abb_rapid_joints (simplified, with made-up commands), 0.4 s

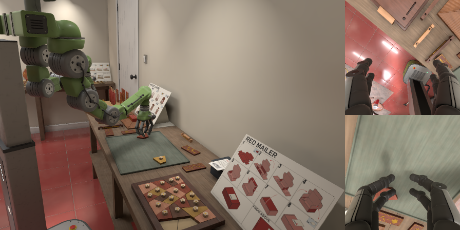R joints -14 19 21 68 126 139 -47, 557 -82 73, -1 -1 -100, -99 -12 1, 31, tips 19 -24 147, 18 23 147, -18 23 146, -18 -23 147. L joints 35 -2 83 33 62 -150 137, 459 463 209, 0 0 -100, 34 -94 0, 126, tips 18 74 147, 18 -74 147, -18 -74 147, -18 74 147. Torso joints 746. Base. Camera -303 -1172 640, 68 67 -30, 71 -70 4
T_ROB_R: MoveAbsJ [-13.7,18.8,21.1,67.9,126.4,139.0,-46.7], v10, fine, tool0;
T_ROB_R: g_MoveTo 30.8;
T_ROB_R: Set_thumb [18.5,-23.5,146.6];
T_ROB_R: Set_index [18.4,23.3,146.5];
T_ROB_R: Set_middle [-18.4,23.3,146.4];
T_ROB_R: Set_ring [-18.4,-23.5,146.5];
T_ROB_L: MoveAbsJ [35.0,-1.7,82.7,32.5,62.0,-150.4,136.8], v10, fine, tool0;
T_ROB_L: g_MoveTo 126.1;
T_ROB_L: Set_thumb [18.4,74.0,146.6];
T_ROB_L: Set_index [18.4,-74.1,146.5];
T_ROB_L: Set_middle [-18.4,-74.1,146.5];
T_ROB_L: Set_ring [-18.4,74.1,146.5];
Set_torso [745.5];
Set_base [0.0,0.0,0.0];

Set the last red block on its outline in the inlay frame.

T_ROB_R: MoveAbsJ [-21.0,37.7,7.9,52.4,138.2,121.1,-29.8], v300, fine, tool0;
T_ROB_R: g_MoveTo 30.9;
T_ROB_R: Set_thumb [18.5,-23.6,146.6];
T_ROB_R: Set_index [18.4,23.2,146.6];
T_ROB_R: Set_middle [-18.4,23.4,146.4];
T_ROB_R: Set_ring [-18.4,-22.7,146.4];
T_ROB_L: MoveAbsJ [35.0,-1.9,83.0,32.5,62.2,-150.5,136.9], v10, fine, tool0;
Set_base [-0.1,-0.1,0.0];
